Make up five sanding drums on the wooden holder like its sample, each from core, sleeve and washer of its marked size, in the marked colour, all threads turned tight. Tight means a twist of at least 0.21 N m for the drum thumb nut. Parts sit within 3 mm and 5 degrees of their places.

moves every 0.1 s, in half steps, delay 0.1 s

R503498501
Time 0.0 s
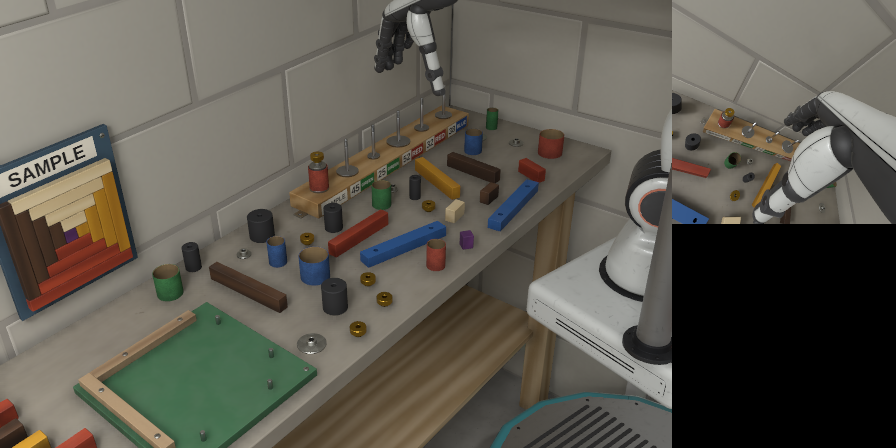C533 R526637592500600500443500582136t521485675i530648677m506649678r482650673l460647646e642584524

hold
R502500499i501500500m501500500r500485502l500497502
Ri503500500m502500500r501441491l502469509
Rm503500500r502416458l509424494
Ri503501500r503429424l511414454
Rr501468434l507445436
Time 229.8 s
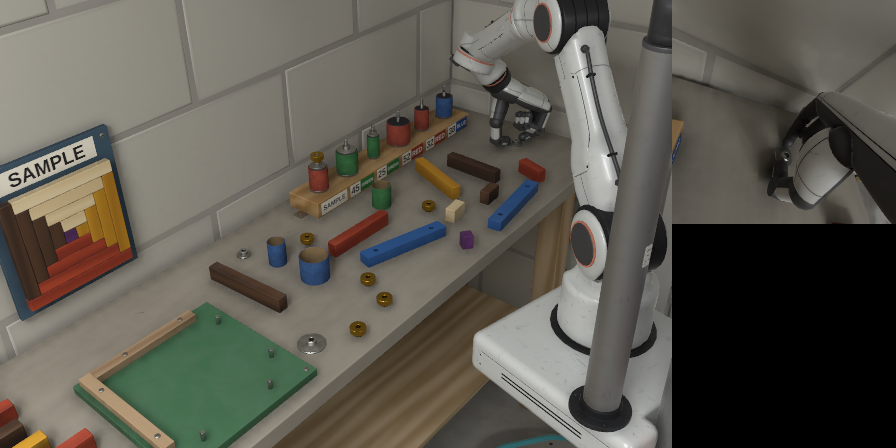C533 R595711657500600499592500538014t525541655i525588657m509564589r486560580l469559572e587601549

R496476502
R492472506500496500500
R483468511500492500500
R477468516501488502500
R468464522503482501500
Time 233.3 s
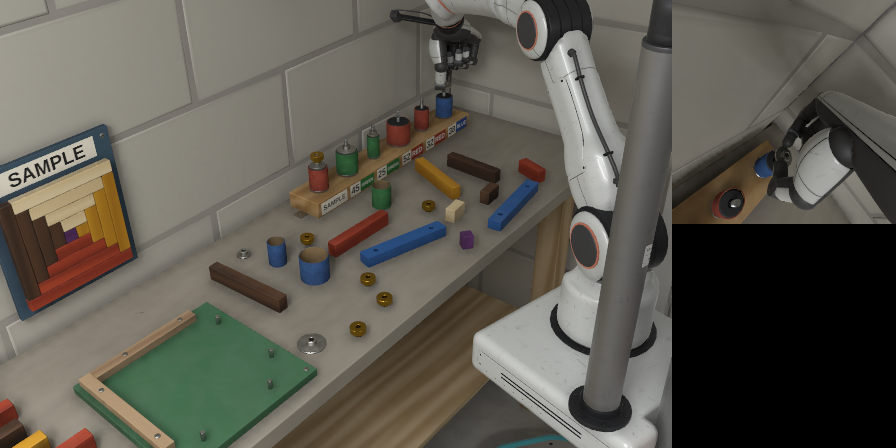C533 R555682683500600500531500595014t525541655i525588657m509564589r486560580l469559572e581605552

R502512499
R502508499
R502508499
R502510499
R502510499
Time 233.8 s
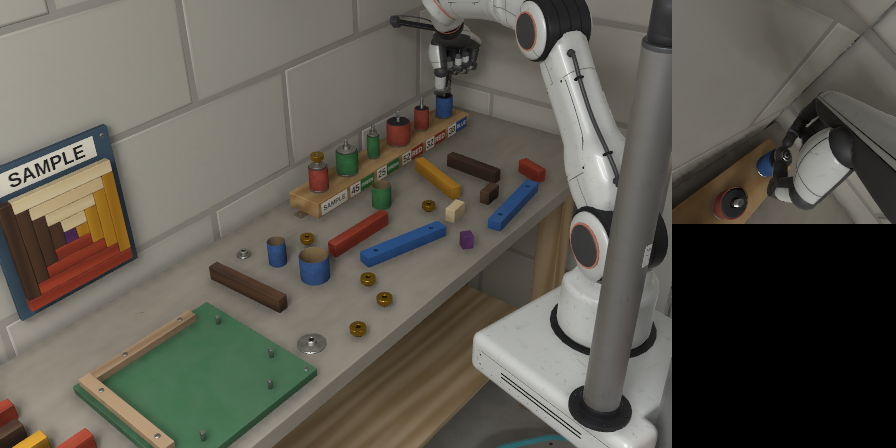C533 R555685683500600500531500595014t525541655i525588657m509564589r486560580l469559572e581605552

R501508497
R499508498
R500508500
R500510500
R502506499
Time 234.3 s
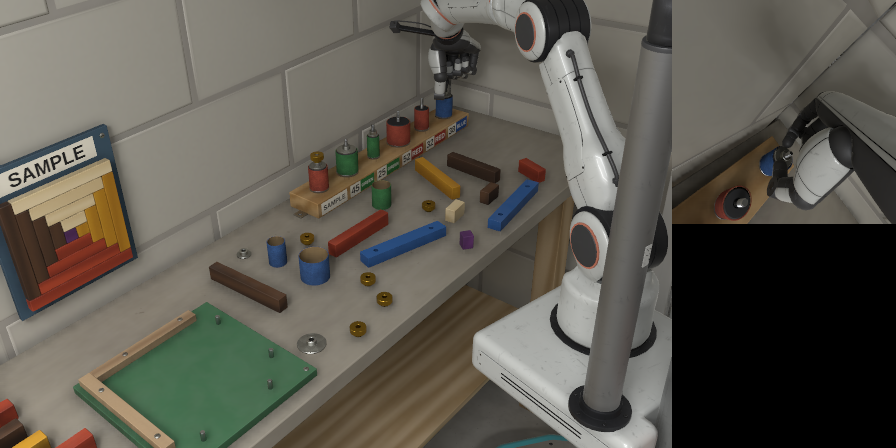C533 R555688683500600500531500595014t525540655i525587657m509564589r486560580l469559572e581606553

R501498497
hold
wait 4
Rt499508497i501493496r499501499
Rt500504499i501497499r500501500
Rt500499500i500501500r500499500
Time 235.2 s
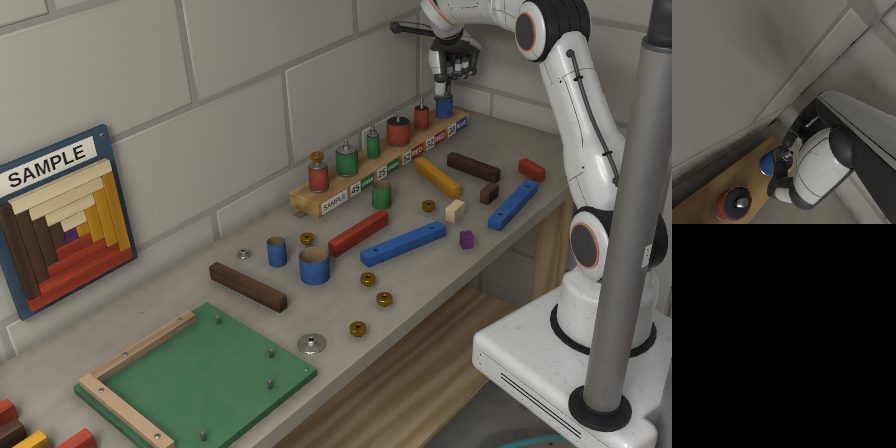C533 R555689683500600500531500595014t524540655i525587657m509564589r486560580l469559572e581605553

Rr500499500
Rt500497500i499502500
Rt500496500i499506500m500499504r500499502l500499502
Rt500499500m500498509r500496504l501496504
Rt500501500m500497511r500498508l501497507
Rm500499510l501499504
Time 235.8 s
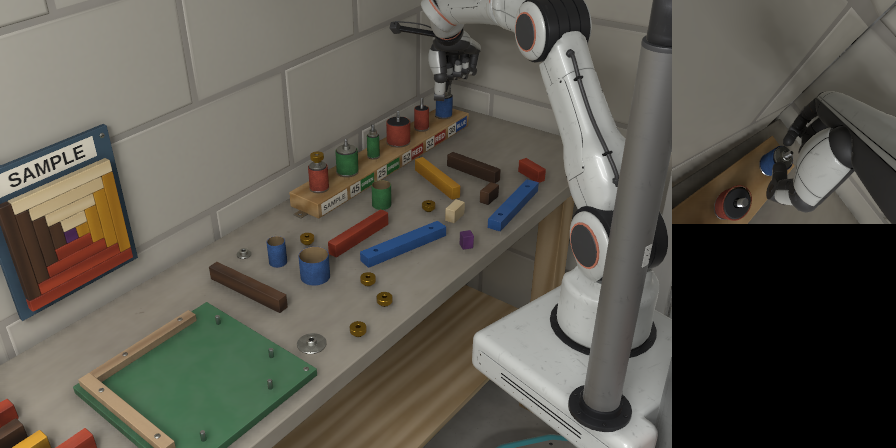C533 R555689683500600500531500595019t524537655i524593657m509563593r486558582l469557574e581605553

Rm500500507r500500505l501500503
Rm500501505r500500503l500500502
Rr500500503l500500502
Rr500500503l500500502
Rr500500503l501500502
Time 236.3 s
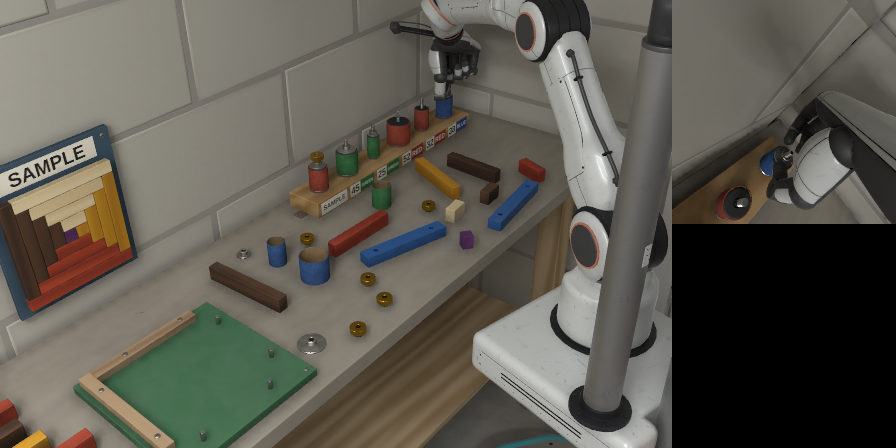C533 R555689683500600500531500595018t524539655i524594657m509562605r486557590l469556580e581605553

Rr500500503l501500503
Rt500499500i500501500
R499484498l500500502
R498466496
R490454482500498500500
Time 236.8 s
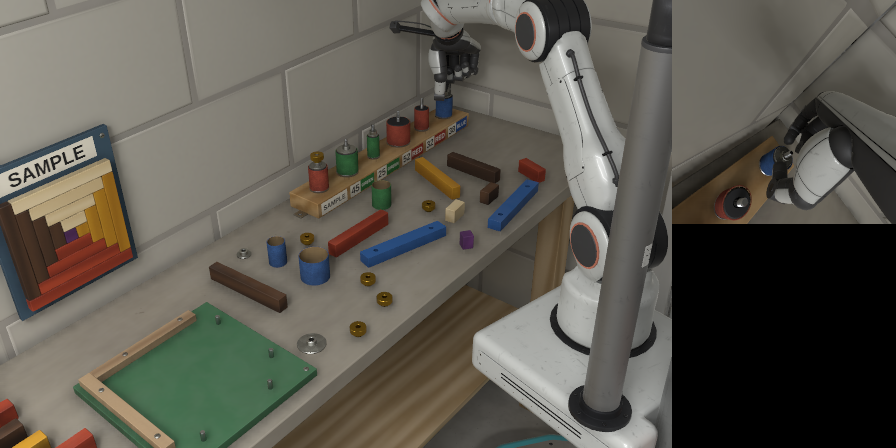C533 R555688683500600500531500595019t524538655i524595657m509562605r486557594l470556584e581605553

R479454461500496500500
R463462437500494500500
R451474419500494500500
R439486406500492500500
R437492401497490499500
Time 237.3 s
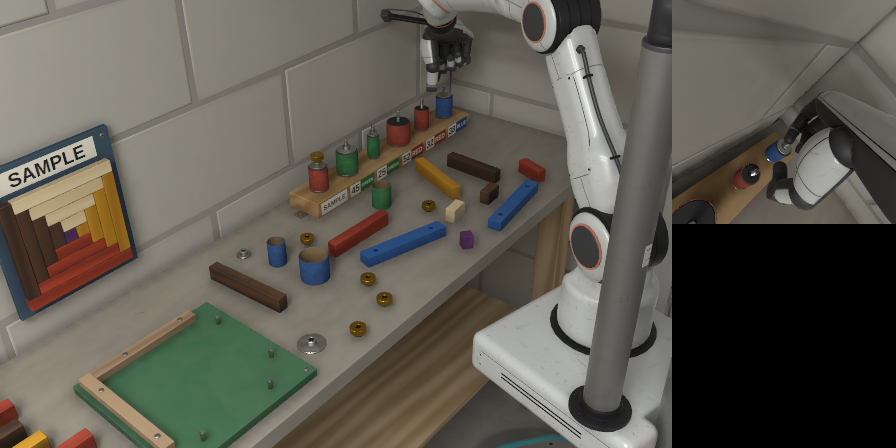C533 R547677670499600501527500596019t524538655i524595657m509562605r486557594l470556584e581597541

R433496398497490499500
R434500400498490501500
R432502400498488501500
R430502399496486500500
R431502403496488500500
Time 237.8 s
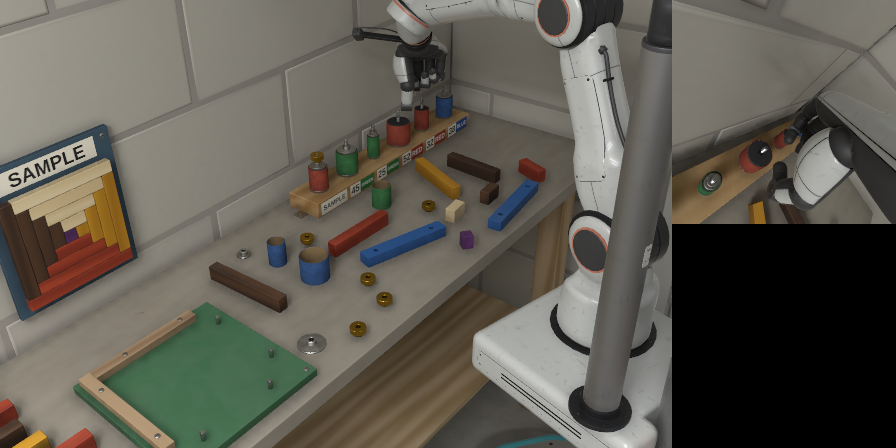C533 R529677643500600502517498598019t524538655i524595657m509562605r486557594l470556584e582589523

R430502406498488501500
R426502405498486501500
R424502406496484502500
R424502406496484500500
R423500409496486502500
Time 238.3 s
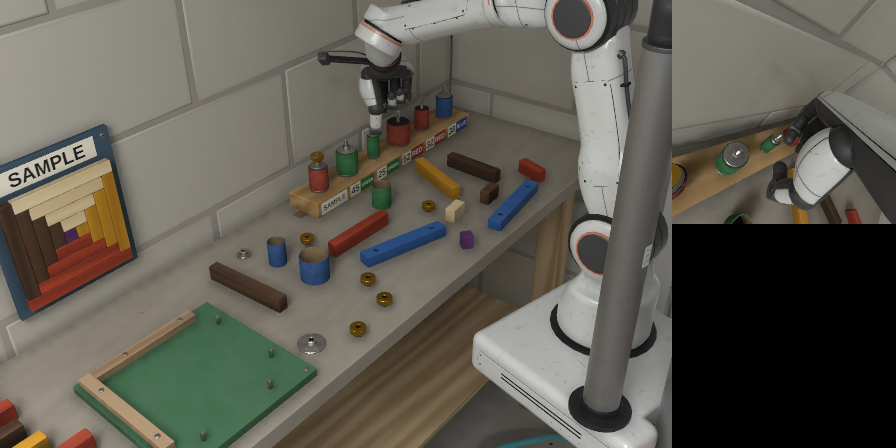C533 R506677615500600501503499600019t524538655i524595657m509562605r486557594l470556584e583586511

R419502410496486502500
R421502414498486501500
R418502417498486501500
R414502415496486502500
R413502417496486502500
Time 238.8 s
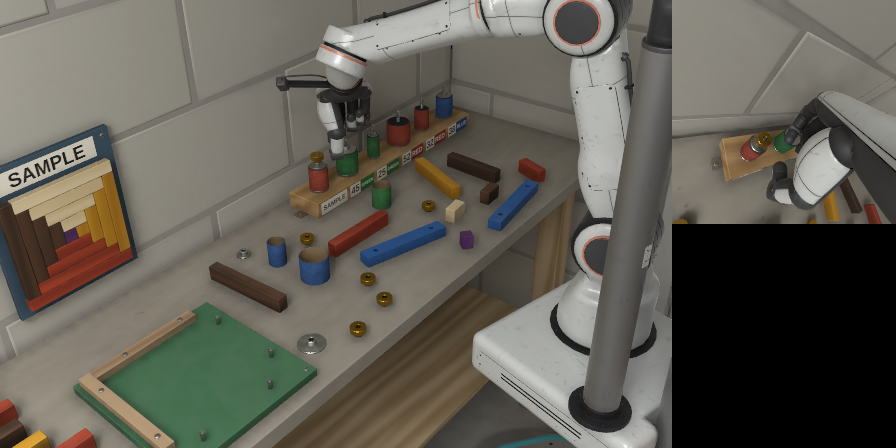C533 R486678593500600502492498600019t524538655i524595657m509562605r486557594l470556584e579586508

R415500421498486501500
R413502422498486501500
R410506421498488501500
R414516423498490501500
R414526425497490503500
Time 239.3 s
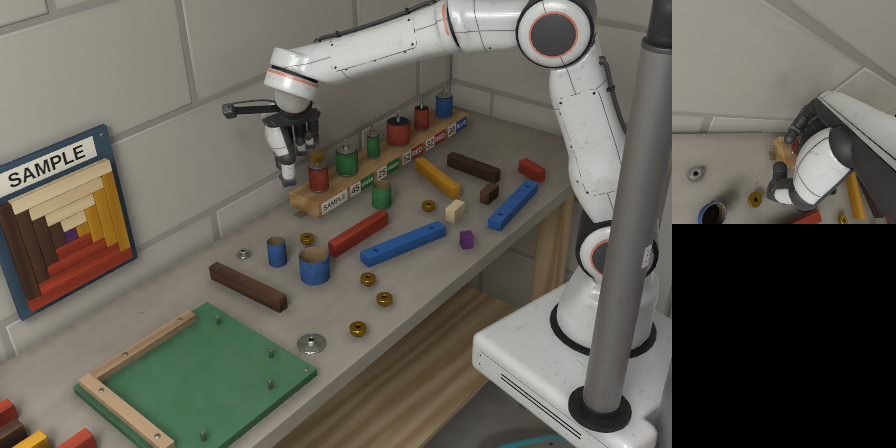C533 R462679571501600501480499598019t524538655i524595657m509562605r486557594l470556584e568589506

R425540436497490503500
R437556448499490503500
R460562467499494503500
R476562480499496503500
R490550491
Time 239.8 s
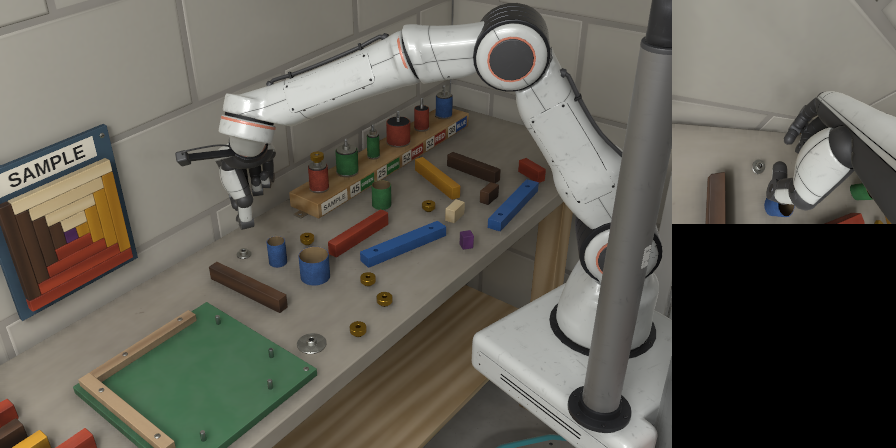C533 R443692555501600501472500596019t524538655i524595657m509562605r486557594l470556584e553596505

R498536496499498503500
R502518499
hold
R503498501
hold
